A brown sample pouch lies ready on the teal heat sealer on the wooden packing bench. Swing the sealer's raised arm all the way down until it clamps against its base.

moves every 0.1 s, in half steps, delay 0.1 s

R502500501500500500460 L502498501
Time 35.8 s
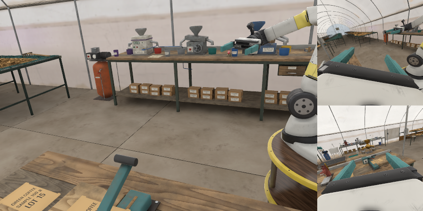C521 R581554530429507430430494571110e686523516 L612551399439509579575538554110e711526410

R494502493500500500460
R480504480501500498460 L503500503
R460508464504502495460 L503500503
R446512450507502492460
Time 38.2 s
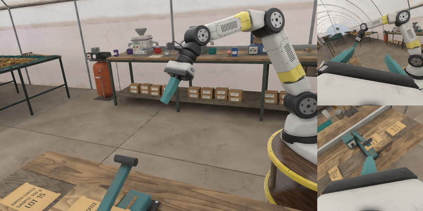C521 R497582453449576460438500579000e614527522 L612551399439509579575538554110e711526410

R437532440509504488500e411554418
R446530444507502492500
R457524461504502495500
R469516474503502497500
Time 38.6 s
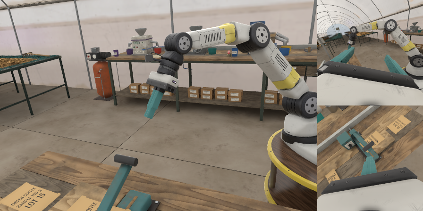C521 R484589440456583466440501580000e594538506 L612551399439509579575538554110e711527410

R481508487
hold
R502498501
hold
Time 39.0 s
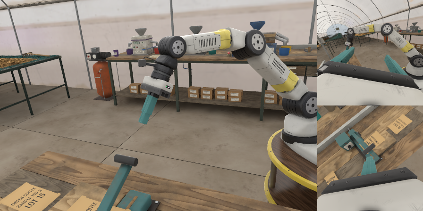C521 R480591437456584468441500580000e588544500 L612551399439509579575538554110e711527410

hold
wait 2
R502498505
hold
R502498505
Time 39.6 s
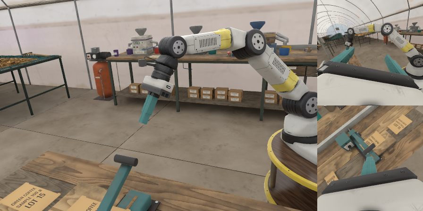C521 R480591437456584467441500580000e588544501 L612551399439509579575538554110e711527410

hold
hold
R489506490
R473516475
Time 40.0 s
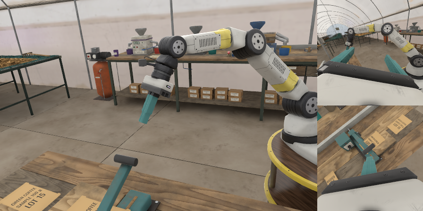C521 R480591437456584467441500580000e588543501 L612551399439509579575538554110e711526410

R456530458
R448538451
R447548453
R454550457
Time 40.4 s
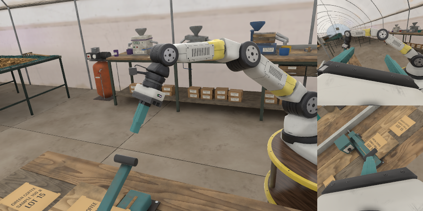C521 R471597429456584467440500580000e579556491 L612551399439509579575538554110e711526410

R467550469
R477548481499500502500
R490542492
R497540501
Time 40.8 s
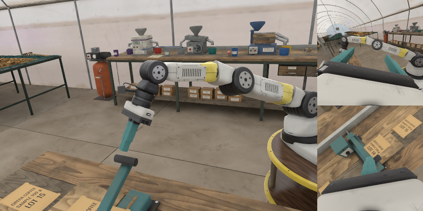C521 R463608421456584467440500580000e570576479 L612551399439509579575538554110e712527410

R505536515
R511544521
R516566527
R517574528
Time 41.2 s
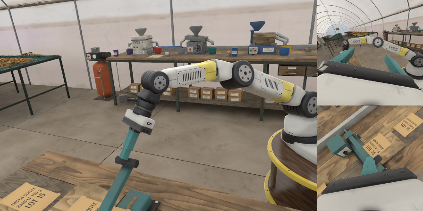C521 R463616423455583467440500580000e572568485 L613551399439509579575538554110e711527410

R516578525
R515578523e502494505
R512578519e502500490
R511578517e499508485
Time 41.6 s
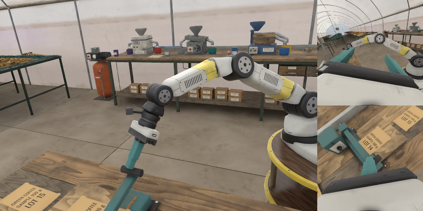C521 R466629428455583467440500580000e574562491 L612551399439509579575538554110e711526410

R508570512e497512484
R508558507e495514483
R505552504e494516483
R506550502e490520486
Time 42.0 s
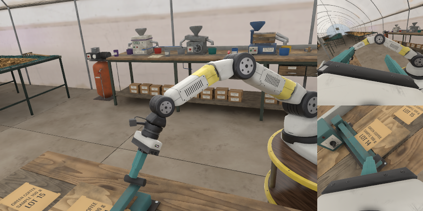C521 R467640430455583467440500580000e575562489 L612551399439509579575538554110e711526410

R504548501e489520490
R503546499
R503542499
R503542499
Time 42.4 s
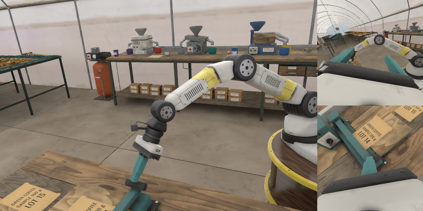C521 R467645431454582467441500580000e575563488 L613550399439509579575538554110e711526410

hold
hold
hold
R503538499
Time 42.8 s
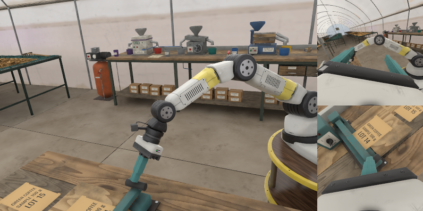C521 R467645431454582467441500580000e574563488 L613550399439509579575538554110e711526410

R503524499
R503504499
R501480496
R499458491
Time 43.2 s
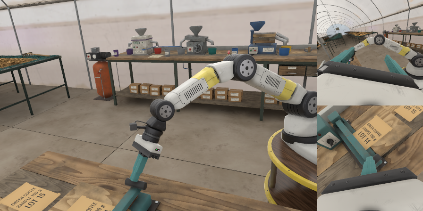C521 R467643430455583467440500580000e575563487 L612551399439509579575538554110e711526410

R498446489
R495438483
R492434480
R491434478
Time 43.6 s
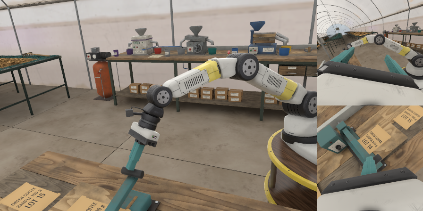C521 R465627427455583467441500580000e576561485 L612551399439509579575538554110e711526410

R490440475
R488444474500500500540
R492456480500500500540
R496474488500500500540e464606465
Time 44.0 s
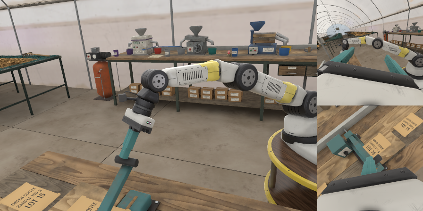C521 R463612421455583467441500580000e573569479 L612551399439509579575538554110e711526410

R502484494498500499540e468602471
R506494500498500499540e484556486
R507496505500500500540e497514497
R507498505500498500540
